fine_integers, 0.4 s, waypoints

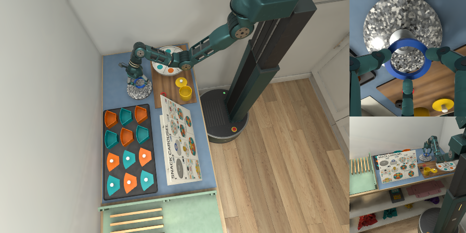R 626 -18 91, -1 0 -100, -88 -47 1, 62, tips 0 -37 152, 35 20 153, -35 20 153. Base. Camera 434 668 1117, 1 -37 -93, -99 14 -6
62582,-1818,9063,26900,-16108,-156,6152,0,-3709,15226,3464,2000,15275,-3472,2005,15271,0,0,0

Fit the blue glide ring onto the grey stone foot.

64474,-1942,7375,26930,-16135,-28,4663,0,-2107,14698,1275,706,14489,-1276,707,14484,-4,0,6
